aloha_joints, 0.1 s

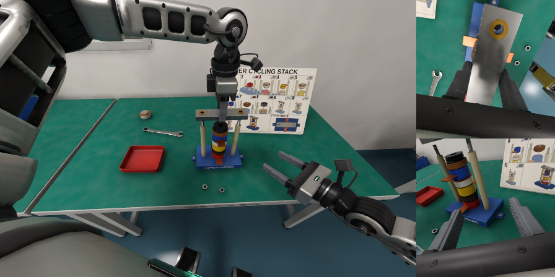R joints 26 65 -61 122 -124 -2 -3, 414 -97 134, 57 80 -18, 82 -58 0, 68. L joints 114 25 -109 89 -68 82 -11, 470 92 235, 0 0 -100, -94 -35 0, 40. Torso joints 415. Base. Head 17 46. Camera 117 24 489, 66 21 -72, 30 -95 0
[1.983, 0.429, -1.902, 1.551, -1.190, 1.436, -0.184, 0.36, 0.461, 1.130, -1.068, 2.135, -2.162, -0.039, -0.053, 0.62, 0.415, 0.000, 0.000, 0.000, 0.305, 0.801]

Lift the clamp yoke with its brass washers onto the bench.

[1.996, 0.428, -1.893, 1.547, -1.179, 1.452, -0.185, 0.27, 0.458, 1.130, -1.066, 2.135, -2.163, -0.040, -0.055, 0.62, 0.415, 0.000, 0.000, 0.000, 0.303, 0.798]
